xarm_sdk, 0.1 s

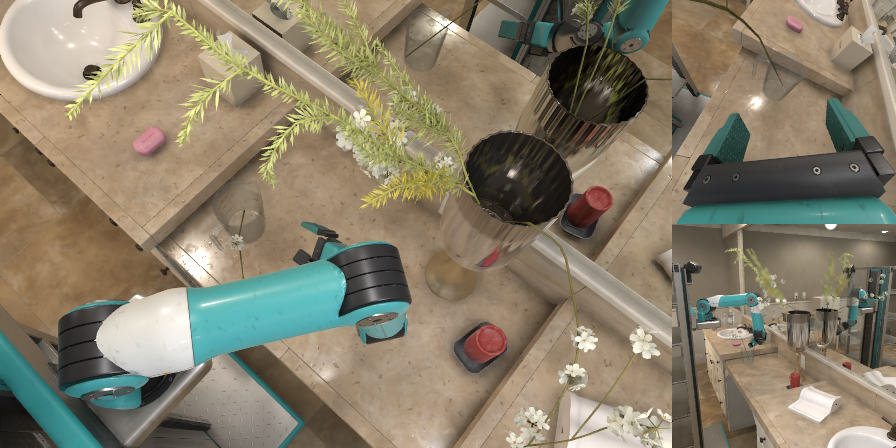R 571 -109 277, -2 89 -45, 81 28 51, 94. Camera 342 -399 1269, 29 26 -92, 66 -75 0
arm.set_servo_cartesian([571.2, -109.3, 277.0, 131.4, -46.7, 148.8])
arm.set_gripper_position(850)

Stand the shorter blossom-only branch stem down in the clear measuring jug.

arm.set_servo_cartesian([574.6, -112.4, 277.0, 131.8, -46.7, 148.6])
